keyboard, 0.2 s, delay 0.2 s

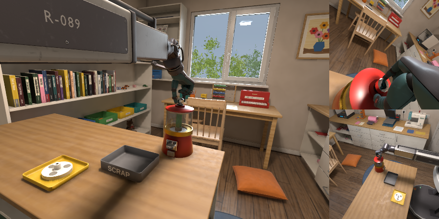R 74 134 738, 0 100 0, 69 0 72, 17, tips 16 22 121, 15 76 123, 7 32 76, -8 29 70, -17 30 61. Base. Camera 380, 1 24 97, 100 -4 0

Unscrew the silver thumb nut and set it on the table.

> w1 e23 z2 middle 0 0 2 ring -1 1 3
